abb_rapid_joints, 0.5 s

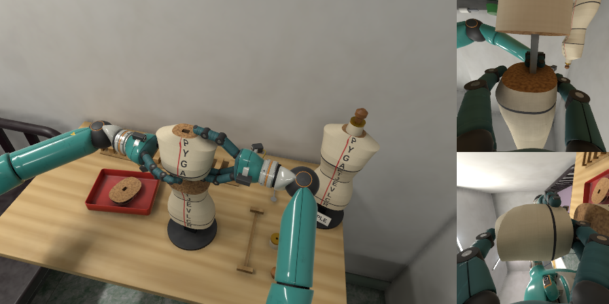R joints 66 44 -10 66 131 -80 116, 582 -144 332, 3 100 0, 0 0 -100, 109, tips 0 -68 145, 12 58 146, -12 58 146. L joints 84 34 -54 62 -22 51 8, 581 -103 293, -5 -100 0, 100 -5 1, 89, tips 0 43 153, 12 -50 151, -12 -74 146. Torso joints 467. Base. Camera 116 -339 834, 69 19 -70, 31 -95 5
T_ROB_R: MoveAbsJ [65.5,43.8,-9.6,65.8,130.7,-80.3,116.5], vmax, fine, tool0;
T_ROB_R: g_MoveTo 108.8;
T_ROB_R: Set_thumb [0.0,-68.2,144.6];
T_ROB_R: Set_index [11.5,57.8,146.2];
T_ROB_R: Set_middle [-11.5,57.8,146.2];
T_ROB_L: MoveAbsJ [84.2,33.7,-54.1,62.3,-22.3,51.3,7.6], vmax, fine, tool0;
T_ROB_L: g_MoveTo 88.6;
T_ROB_L: Set_thumb [0.0,43.4,153.2];
T_ROB_L: Set_index [11.5,-50.4,151.1];
T_ROB_L: Set_middle [-11.5,-74.2,146.4];
Set_torso [466.6];
Set_base [0.0,0.0,0.0];

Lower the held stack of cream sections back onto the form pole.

T_ROB_R: MoveAbsJ [65.3,46.8,-7.4,60.7,132.6,-86.4,114.4], vmax, fine, tool0;
T_ROB_R: g_MoveTo 125.9;
T_ROB_R: Set_thumb [0.0,-75.8,144.7];
T_ROB_R: Set_index [11.5,73.1,146.4];
T_ROB_R: Set_middle [-11.5,74.1,146.5];
T_ROB_L: MoveAbsJ [84.0,33.6,-54.1,62.1,-22.4,51.2,7.4], vmax, fine, tool0;
T_ROB_L: g_MoveTo 73.1;
T_ROB_L: Set_thumb [0.0,29.4,152.9];
T_ROB_L: Set_index [11.5,-36.1,151.4];
T_ROB_L: Set_middle [-11.5,-74.1,146.4];
Set_base [0.1,0.1,0.0];
